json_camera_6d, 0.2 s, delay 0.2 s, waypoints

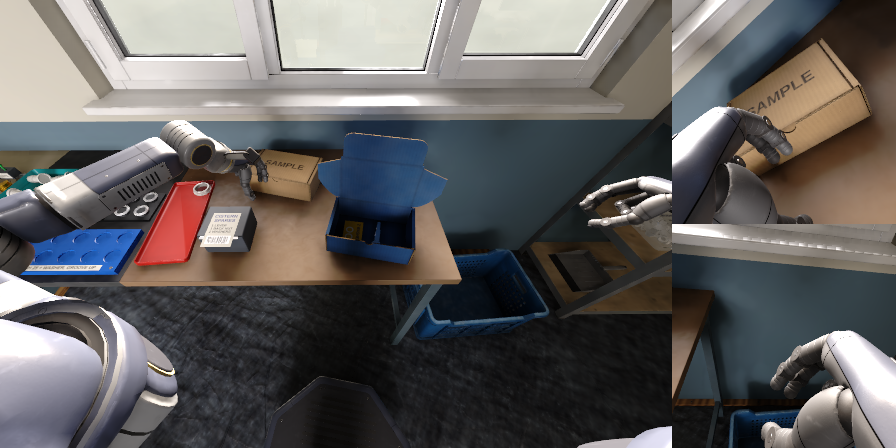R 518 -21 485, -44 37 82, 34 -77 53, 29, tips 14 25 124, 24 69 126, 6 69 125, -10 40 66, -22 39 59. L -217 -104 671, 7 62 78, -19 78 -60, 57, tips 14 -11 125, 23 -82 126, 6 -83 126, -10 -40 66, -21 -39 59. Base. Head 10 50. Camera 576, 0 -64 -77
{"right": {"position": [0.518, -0.021, 0.485], "rotation": [-0.829, -0.515, -0.217, 0.342, -0.775, 0.532], "gripper": 0.029, "thumb": [0.014, 0.025, 0.124], "index": [0.024, 0.069, 0.126], "middle": [0.006, 0.069, 0.125], "ring": [-0.010, 0.040, 0.066], "little": [-0.022, 0.039, 0.059]}, "left": {"position": [-0.217, -0.104, 0.671], "rotation": [0.978, 0.108, -0.177, -0.194, 0.780, -0.595], "gripper": 0.057, "thumb": [0.014, -0.011, 0.125], "index": [0.023, -0.082, 0.126], "middle": [0.006, -0.083, 0.126], "ring": [-0.010, -0.040, 0.066], "little": [-0.021, -0.039, 0.059]}, "base": [0.000, 0.000, 0.000], "head": [0.173, 0.874]}

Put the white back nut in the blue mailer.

{"right": {"position": [0.518, -0.021, 0.486], "rotation": [-0.829, -0.515, -0.217, 0.342, -0.774, 0.533], "gripper": 0.029, "thumb": [0.014, 0.024, 0.124], "index": [0.024, 0.069, 0.126], "middle": [0.006, 0.069, 0.125], "ring": [-0.010, 0.041, 0.066], "little": [-0.021, 0.039, 0.059]}, "left": {"position": [-0.279, -0.124, 0.687], "rotation": [0.989, -0.145, -0.010, 0.111, 0.795, -0.596], "gripper": 0.057, "thumb": [0.014, -0.011, 0.125], "index": [0.023, -0.083, 0.126], "middle": [0.006, -0.083, 0.126], "ring": [-0.010, -0.040, 0.066], "little": [-0.021, -0.039, 0.059]}, "base": [0.000, 0.000, 0.001], "head": [0.171, 0.874]}
